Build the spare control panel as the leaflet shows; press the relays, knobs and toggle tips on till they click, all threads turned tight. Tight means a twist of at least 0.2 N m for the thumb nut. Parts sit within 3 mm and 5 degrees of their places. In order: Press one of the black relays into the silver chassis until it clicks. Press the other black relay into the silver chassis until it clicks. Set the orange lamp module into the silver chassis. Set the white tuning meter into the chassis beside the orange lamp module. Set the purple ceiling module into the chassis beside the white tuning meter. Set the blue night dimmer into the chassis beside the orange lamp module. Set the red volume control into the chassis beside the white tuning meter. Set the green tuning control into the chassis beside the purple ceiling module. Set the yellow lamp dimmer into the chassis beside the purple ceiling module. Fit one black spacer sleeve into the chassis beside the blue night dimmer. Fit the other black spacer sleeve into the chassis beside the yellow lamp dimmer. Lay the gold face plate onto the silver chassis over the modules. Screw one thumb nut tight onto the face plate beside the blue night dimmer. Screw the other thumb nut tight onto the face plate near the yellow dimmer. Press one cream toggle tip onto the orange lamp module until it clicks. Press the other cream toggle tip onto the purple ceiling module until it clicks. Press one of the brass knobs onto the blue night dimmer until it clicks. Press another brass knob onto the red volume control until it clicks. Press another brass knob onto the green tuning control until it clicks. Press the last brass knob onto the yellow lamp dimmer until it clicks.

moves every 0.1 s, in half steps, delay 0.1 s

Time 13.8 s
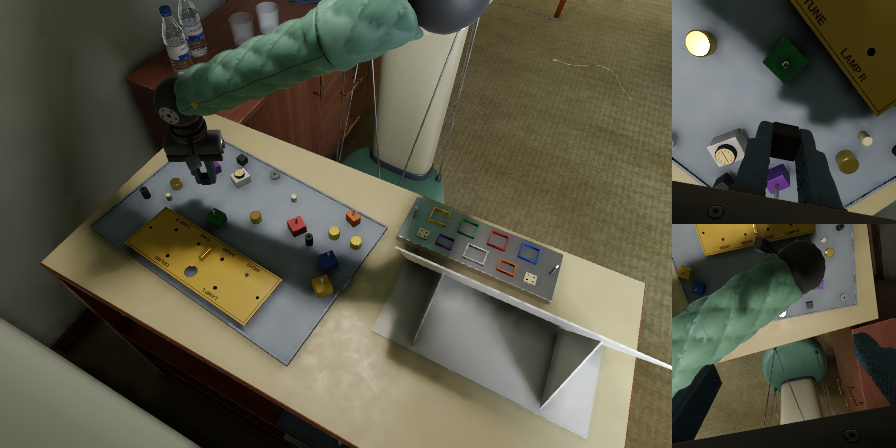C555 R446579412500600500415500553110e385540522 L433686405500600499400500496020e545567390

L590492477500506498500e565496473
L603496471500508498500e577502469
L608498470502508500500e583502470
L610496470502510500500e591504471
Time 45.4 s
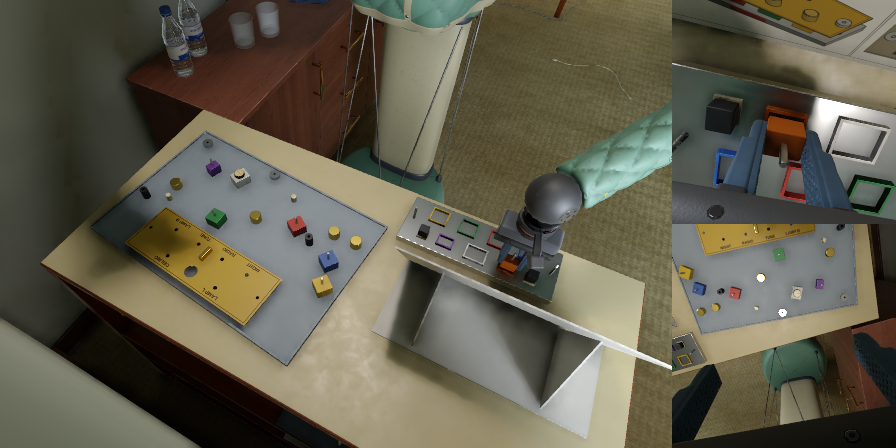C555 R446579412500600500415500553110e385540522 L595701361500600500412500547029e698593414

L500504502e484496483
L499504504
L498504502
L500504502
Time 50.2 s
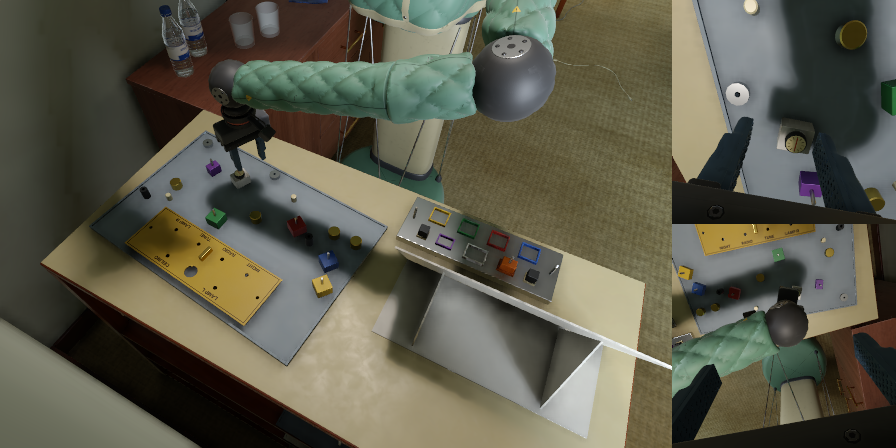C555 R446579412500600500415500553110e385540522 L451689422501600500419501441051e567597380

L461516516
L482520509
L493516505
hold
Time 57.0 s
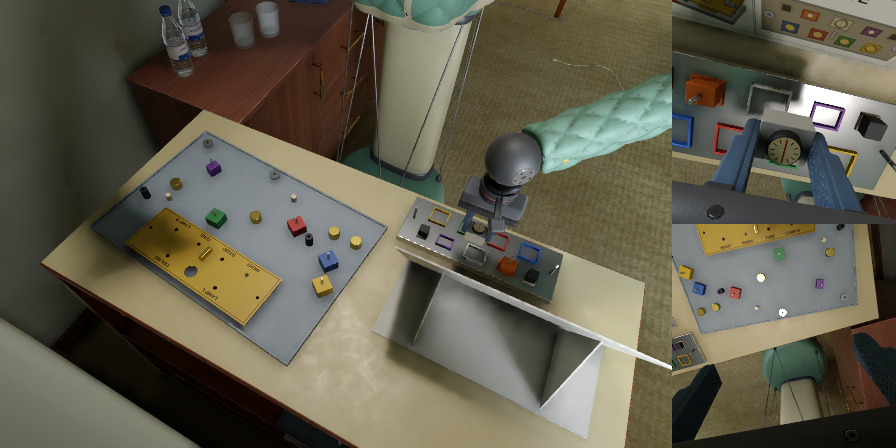C555 R446579412500600500415500553110e385540522 L578689370500600500412500547039e691590408

L515542496
L508546499
L502538502e479506481
L499526504
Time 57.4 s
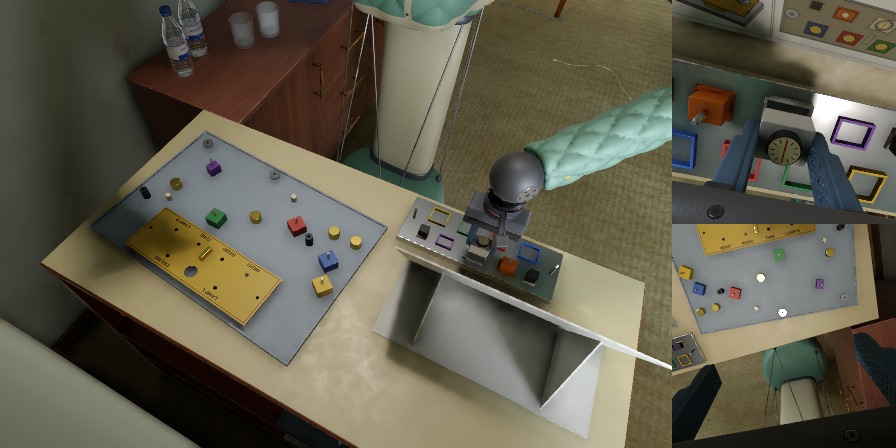C555 R446579412500600500415500553110e385540522 L580699369500600500411500547039e690592407

L498510502500502500500
hold
L501496504500500500500
hold
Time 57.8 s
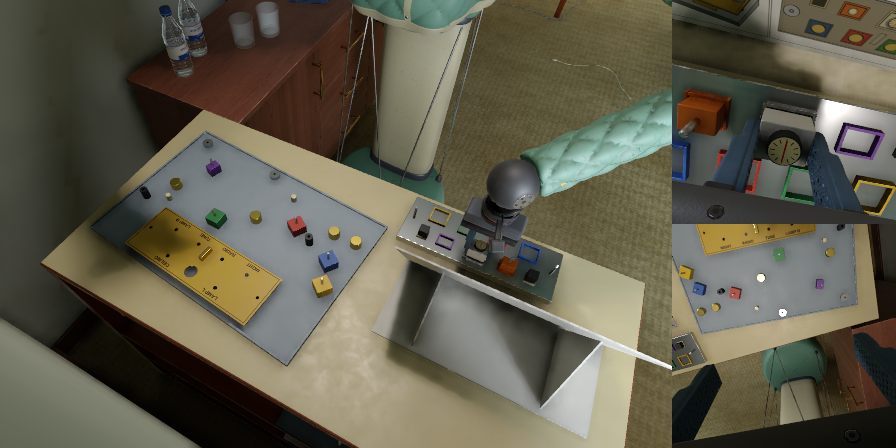C555 R446579412500600500415500553110e385541522 L580701369500600500412500547039e689592406

hold
L500500502
L499502504
hold
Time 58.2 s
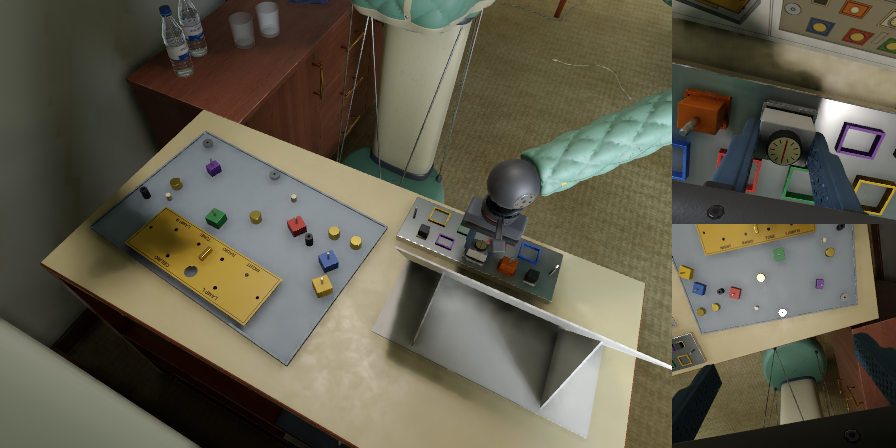C555 R446579412500600500415500553110e385541522 L580701369500600500412500547039e689592406

hold
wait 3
L497496504
hold
L497496504
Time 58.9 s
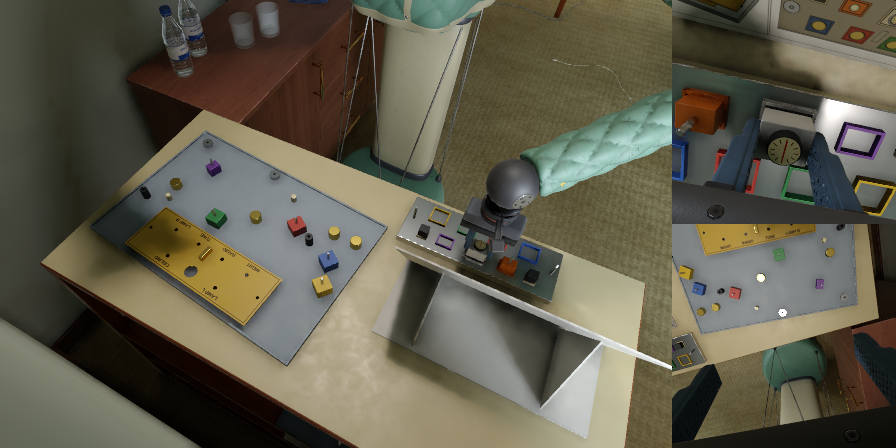C555 R446579412500600500415500553110e385541522 L580701369500600500412500547039e689592406

hold
hold
L499500504
L501502504
L502504502
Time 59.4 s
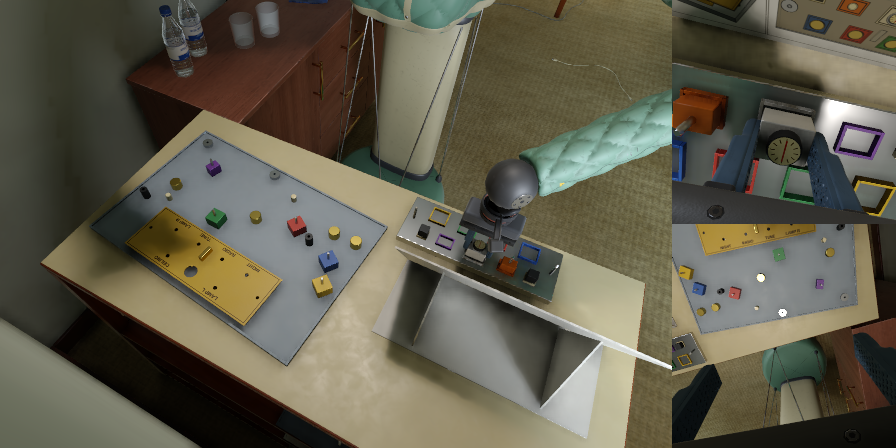C555 R446579412500600500415500553110e385541522 L580702370500600500412500547039e689592406

L500506502
L498506502
L499506504
L499502504
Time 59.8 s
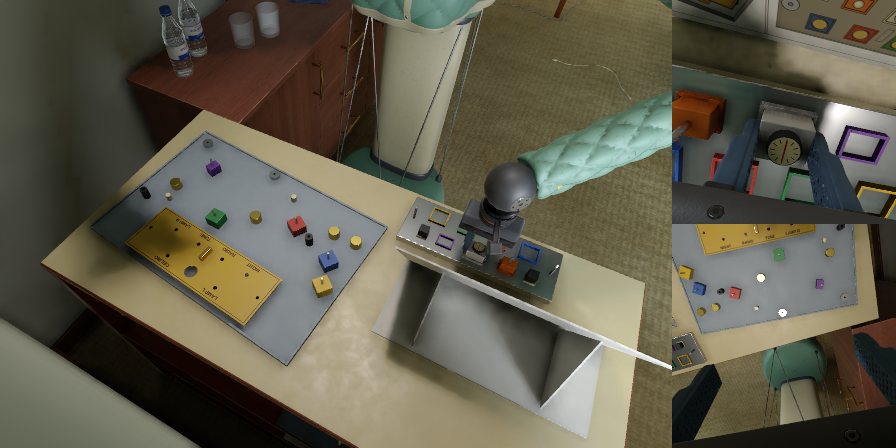C555 R446579412500600500415500553110e385541522 L580704370500600500412500547039e688593406

L500500502
hold
hold
L500498502498500500500
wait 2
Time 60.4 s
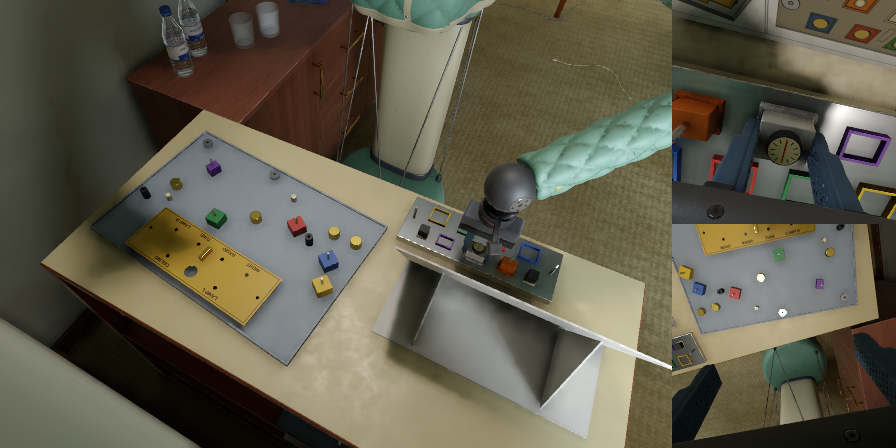C555 R446579412500600500415500553110e385541522 L580704369500600499412500547039e688593406

L500500502500500500510
L500500502500500500509
hold
hold
L500494502
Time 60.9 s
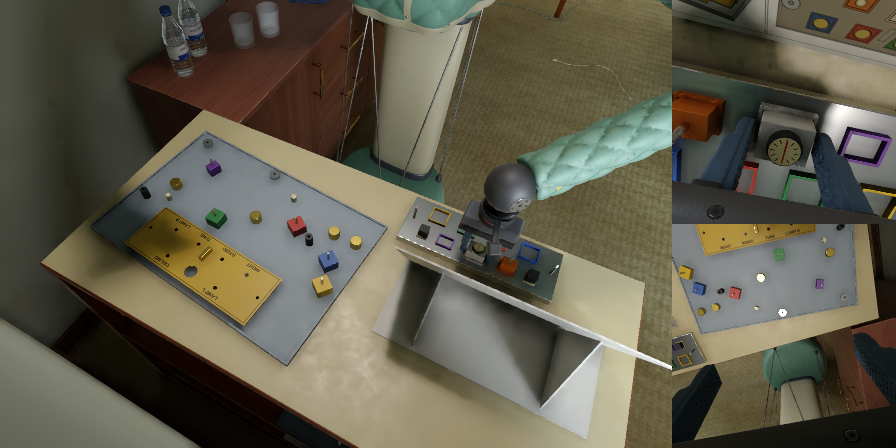C555 R446579412500600500415500553110e385541522 L580705369500600500412500547048e688593406

L499484504
L499472504
L497458504
L495450505500500500493
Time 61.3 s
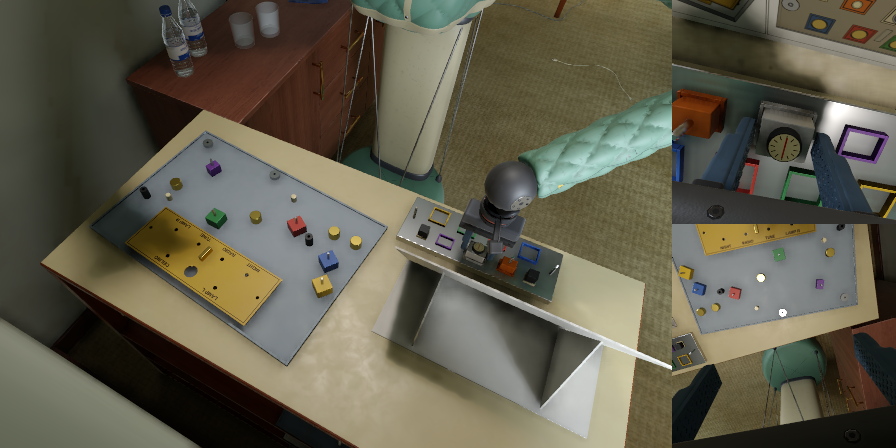C555 R446579412500600500415500553110e385541522 L580702369500600499412500547048e689593406

L487448508
L476454513500498500500e482486483
L461462518500496500500e468486473
L450470521500496500500e458490467
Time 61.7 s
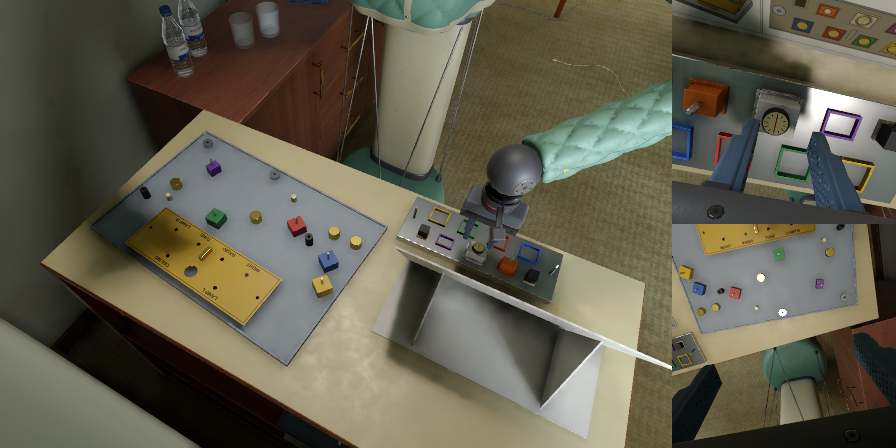C555 R446579412500600500415500553110e385541522 L576692371500600499411500546041e688590406

L440478525500494500500e449494460
L430484532500490500500e438496454
L417490538500484500500e421494446
L407494542500480500500
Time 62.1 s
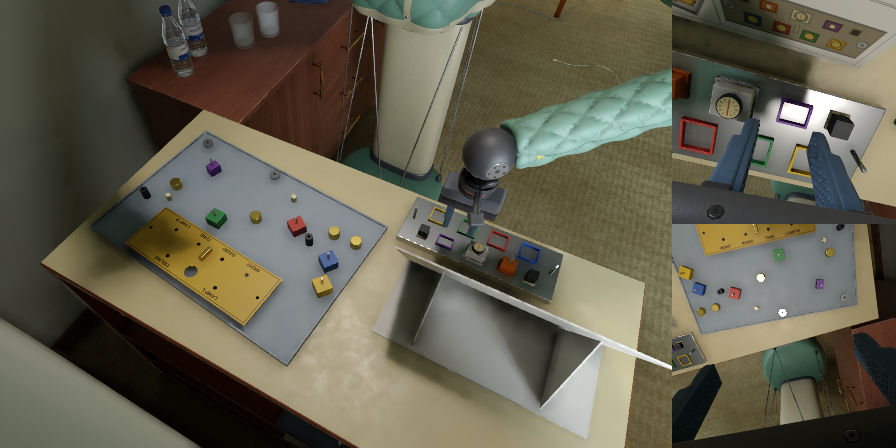C555 R446579412500600500415500553110e385541522 L565688375500600499409500542041e681588400

L396496545500476500500
L396498545500472500500
L392496544500470500500e387506444
L394498545500470500500e384502450
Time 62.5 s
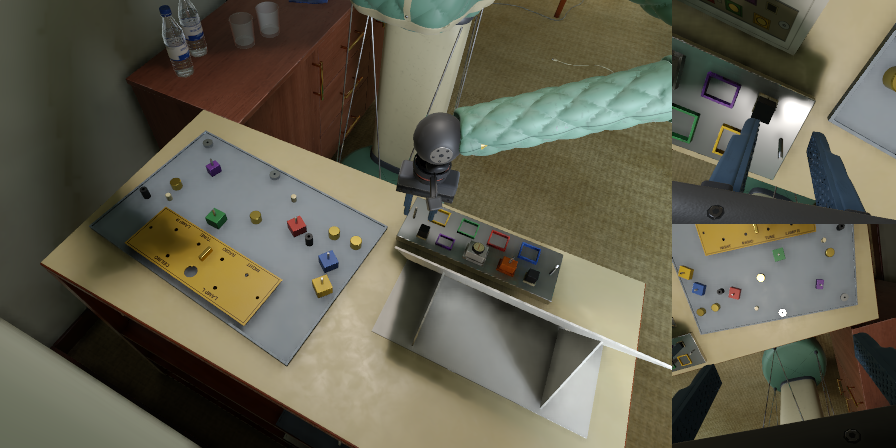C555 R446579412500600500415500553110e385541522 L544688384500600499403500526041e663589389

L394496547500472502500e383506456
L394496549500470502500e381510460
L394494545500470500500e381510468
L394496545500470500500e381514472
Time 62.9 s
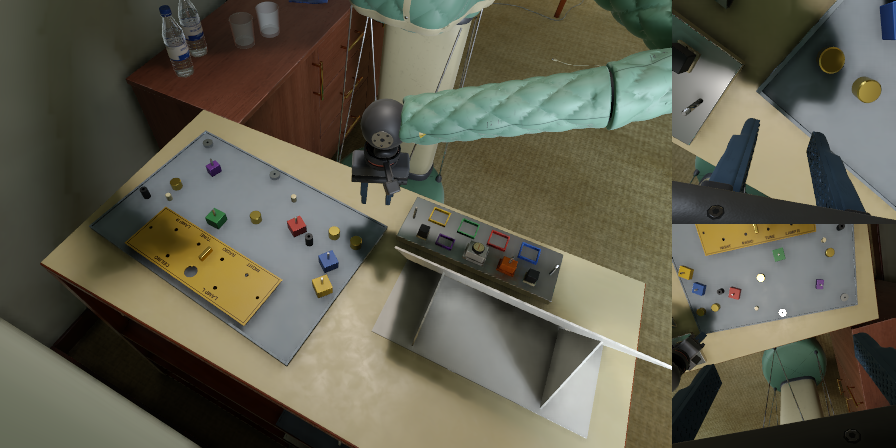C555 R446579412500600500415500553110e385541522 L519688395500600499400500501041e633589379

Re502512486 L394498547500472502500e380518478
L394498547500472502500e381518484
L394496547500470500500e376516489
L394496545500470500500e377520496
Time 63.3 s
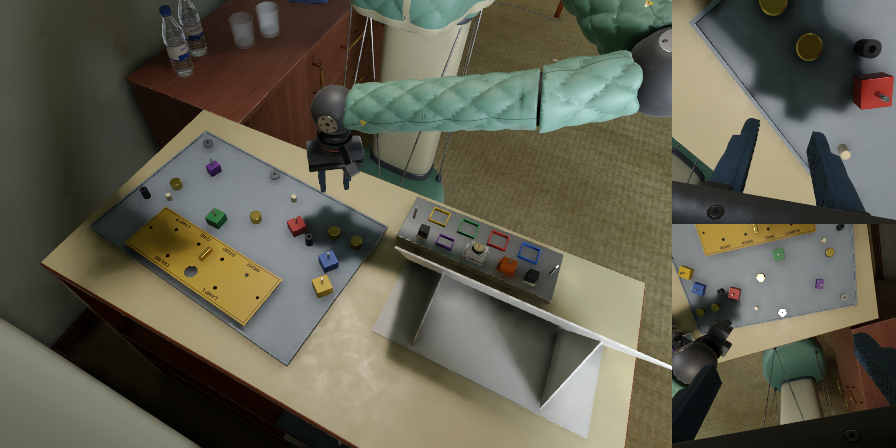C555 R446579412500600500415500553110e385541522 L499688403500600500402500483041e615591376

L394496545500472502500e385522501
L396498547500472502500e384526507
L396496545500470502500e385520511
L394498545500470502500e382520517
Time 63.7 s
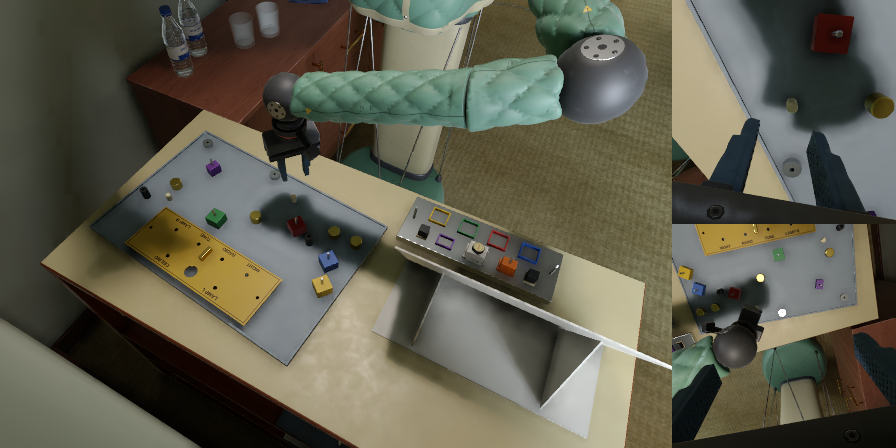C555 R446579412500600500415500553110e385541522 L477688412500600500408500462041e591594376

L394498545500470502500
L394496547500472500500
L394496547500474500500e384520533
L396498543498478502500
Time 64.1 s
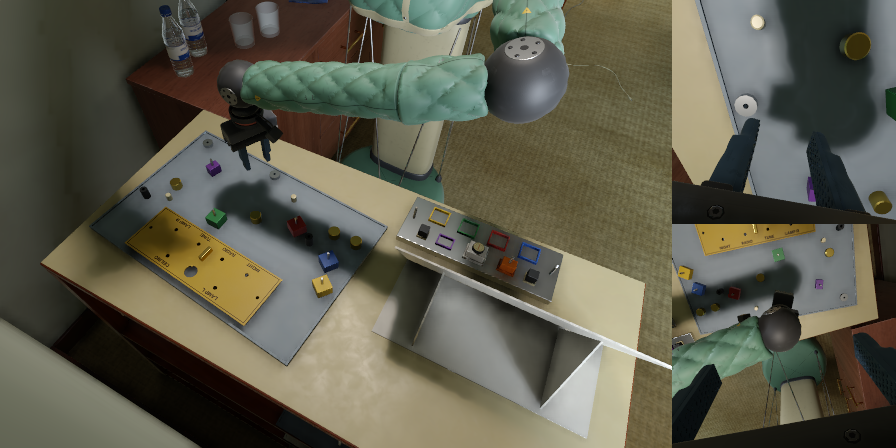C555 R446579412500600500415500553110e385541522 L454688421501600500418501443041e568597380

L405500540498486502500
L413504539500490502500
L431510530e426524535
L448518522500496502500
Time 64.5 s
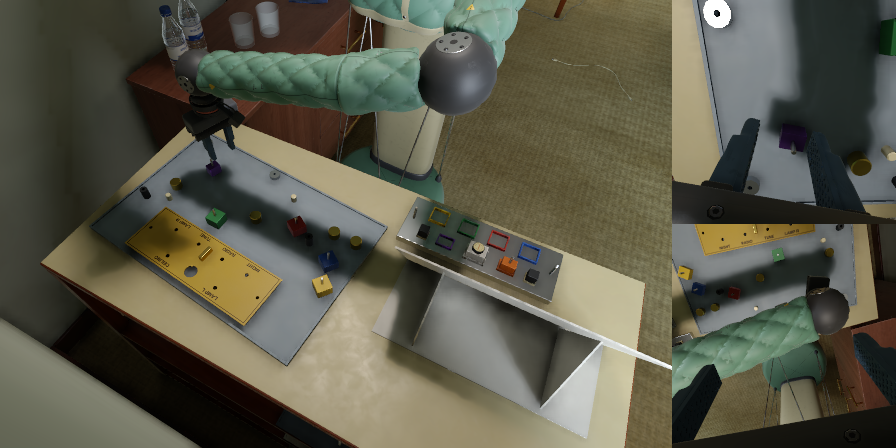C555 R446579412500600500415500553110e385541522 L433688430501600500426500433041e547600388

L470520514
L487518508
L498508502
hold
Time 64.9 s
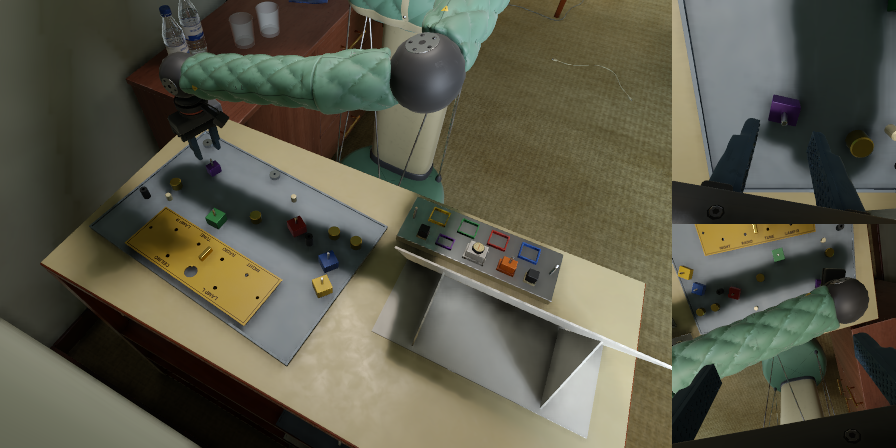C555 R446579412500600500415500553110e385541521 L425693433500600500427500432041e539603392

hold
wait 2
L504498501
L504498499
L506498499
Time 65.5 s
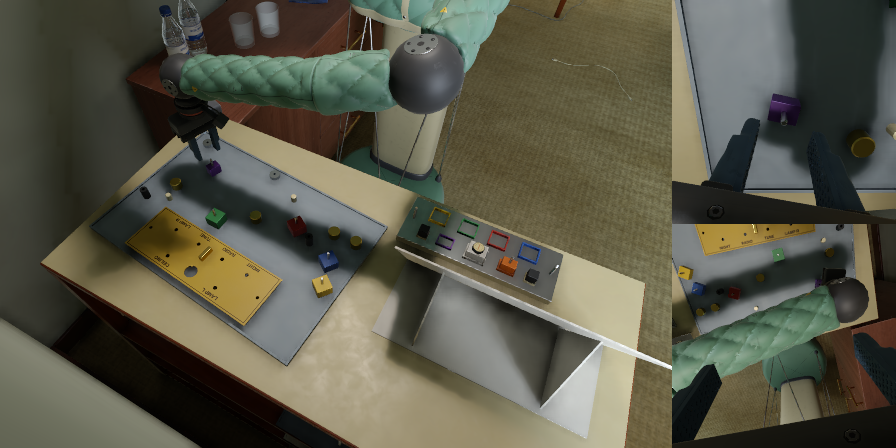C555 R446579412500600500415500553110e385541522 L425694433500600500427500432041e539604392

hold
hold
hold
L502506500
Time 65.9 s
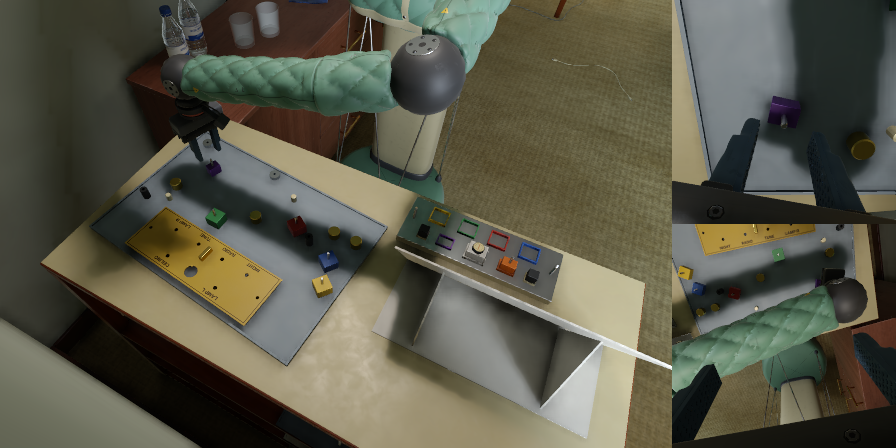C555 R446579412500600500415500553110e385541522 L425694433500600500427500432041e540604392

L502516500
L502532500
L502544498e490534511
L504546501e490532511
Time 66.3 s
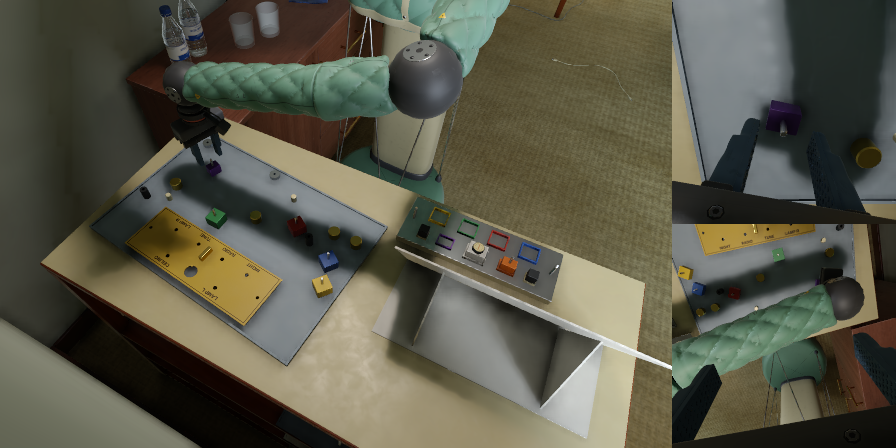C555 R446579412500600500415500553110e385541522 L425700433500600500427500432041e539608393

L504538501e490532511
L502524500e488526510
L502514500
hold
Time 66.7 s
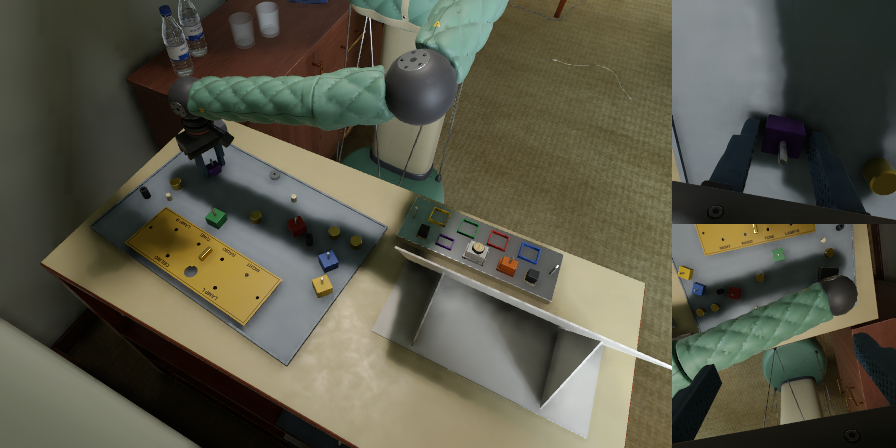C555 R446579412500600500415500553110e385541522 L425707433500600500427500432041e538611394

hold
L504496501500500500460
hold
hold
